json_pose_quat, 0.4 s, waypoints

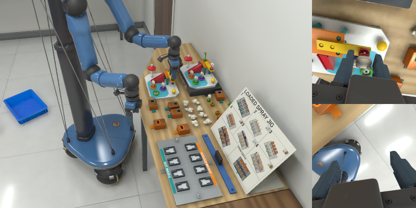R 388 -403 903, 0 0 -100, -5 -100 0, 94. L 541 -10 920, 0 0 -100, 36 -93 0, 37. Base. Camera 680 -1437 1894, -13 75 -64, 98 18 1
{"right": {"position": [0.388, -0.403, 0.903], "rotation": [0.001, 1.000, -0.027, 0.001], "gripper": 0.094}, "left": {"position": [0.541, -0.010, 0.920], "rotation": [0.002, 0.983, 0.184, 0.001], "gripper": 0.037}, "base": [0.000, 0.000, 0.000]}

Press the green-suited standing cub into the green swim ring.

{"right": {"rotation": [0.001, 1.000, -0.023, 0.001]}, "left": {"position": [0.541, -0.009, 0.951], "rotation": [0.003, 0.983, 0.184, -0.001]}, "base": [0.000, -0.001, 0.000]}
